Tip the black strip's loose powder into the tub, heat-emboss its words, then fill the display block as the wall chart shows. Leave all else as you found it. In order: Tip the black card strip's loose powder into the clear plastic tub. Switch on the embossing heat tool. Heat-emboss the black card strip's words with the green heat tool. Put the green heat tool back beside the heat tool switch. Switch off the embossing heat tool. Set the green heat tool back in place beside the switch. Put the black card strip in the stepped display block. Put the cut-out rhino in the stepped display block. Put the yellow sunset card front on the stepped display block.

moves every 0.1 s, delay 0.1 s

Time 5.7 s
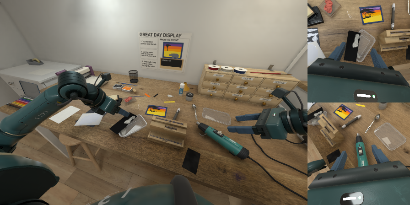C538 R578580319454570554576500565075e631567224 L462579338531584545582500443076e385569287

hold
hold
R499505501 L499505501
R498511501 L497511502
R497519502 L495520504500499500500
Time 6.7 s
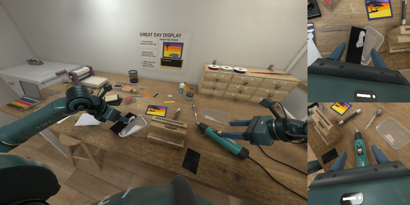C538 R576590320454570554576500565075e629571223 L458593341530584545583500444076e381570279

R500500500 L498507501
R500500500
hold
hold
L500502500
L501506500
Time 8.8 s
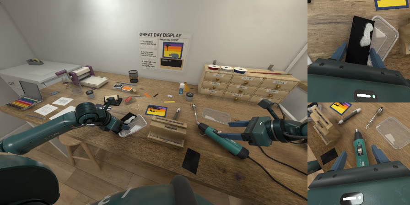C538 R576591320454570554576500565075e629571223 L458608342530584546584500445069e380574275

hold
L500500500500500500497
hold
L500500500500500500497
hold
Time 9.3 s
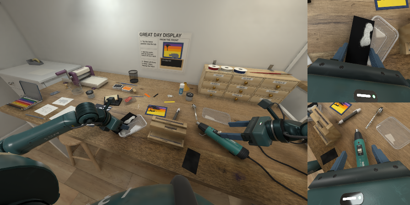C538 R576591320454570554576500565075e629571223 L458608342530584546584500445063e380574275

L500500500500500500497
hold
hold
hold
hold
R500500500500500500460 L500496500
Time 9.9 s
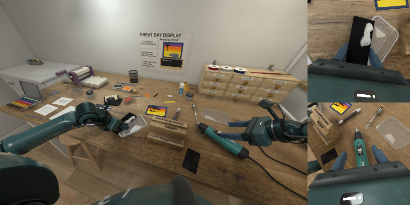C538 R576591320454570554576500565075e629571223 L458608342530584546584500445059e380574275

R500500500500500500460 L500491500499500499500
R500500500500500500460 L501486498498501499500
R500500500500500500460 L503484494497503498500
R500500500500500500460 L506487488494507496500
R500500500500500500460 L508491483491509493500
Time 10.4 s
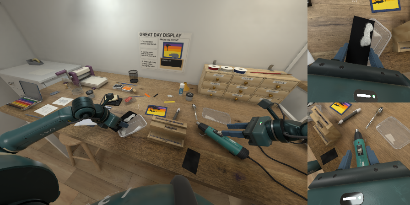C538 R576591320454570554576500565039e629571223 L459602340533585542582496443059e380572276

R500500500500500500465 L510494480489511492500
L511495478488512491500
L511495478488512491500
L510495479488511491500
L508495483487509491500
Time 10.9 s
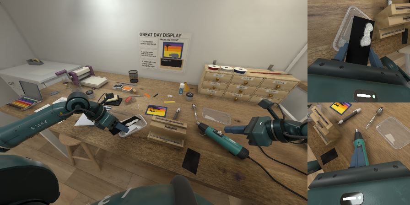C538 R576591320454570554576500565000e629571223 L464598329552584515566471431059e378568275

L505495488486505491500
L502495495485502491500
L501496499484499492500
L500496502483498492500
L500495502483497492500
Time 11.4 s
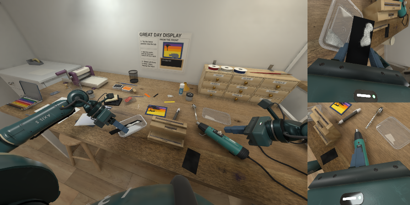C538 R576591320454570554576500565000e629571223 L466596325566574491555443439059e380571276

L500495503483497492500
L500495503483497492500
L499495503483497492500
L499495503483497492500
L500494503484497492500
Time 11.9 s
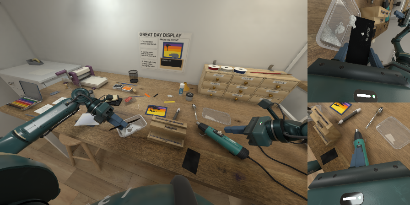C538 R576591320454570554576500565000e629571223 L466593327578557474547420464059e383576278

L500494504484497492500
L499495503486498493500
L500496503489498494500
L500498501493499497500
L500499500496500499500
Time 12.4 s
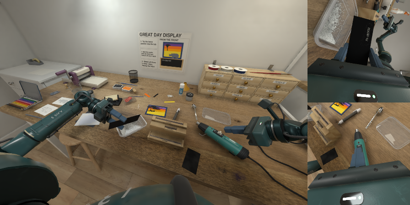C538 R576591320454570554576500565000e629571223 L466590328586539466537408487059e387580280

hold
hold
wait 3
R499503501 L501497501502500501500
R498507502 L502492501505502503500
R497511503499500499500 L504486502509504506500
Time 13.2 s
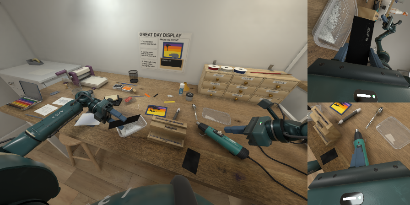C538 R576591320454570554576500565000e629571223 L466590328585538465537408488059e387580281

R497513504 L506481502511505508500
R496511505 L507478503513506509500
R496509506 L508477503514506509500
R496507506 L509478503514506510500
R496509505 L510480504514506510500
